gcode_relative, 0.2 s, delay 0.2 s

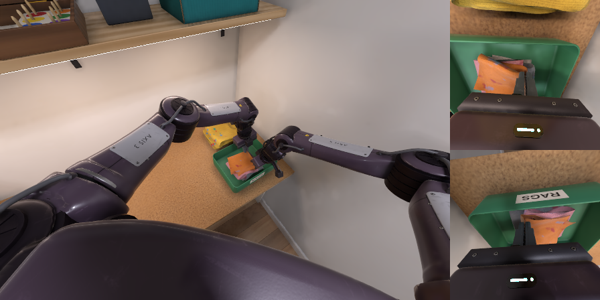R 542 -40 78, 23 18 -96, -71 71 -4, 2. L 613 33 78, 3 -15 -99, 71 -70 12, 3. Base. Camera 129 18 729, 57 15 -81, 26 -97 0

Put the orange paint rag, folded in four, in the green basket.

T1 G91 G1 X0.0 Y-0.4 Z-0.8 A0.0 B0.0 C0.0 S0.0
T2 G91 G1 X0.4 Y-0.1 Z-0.2 A0.0 B0.0 C0.0 S0.0
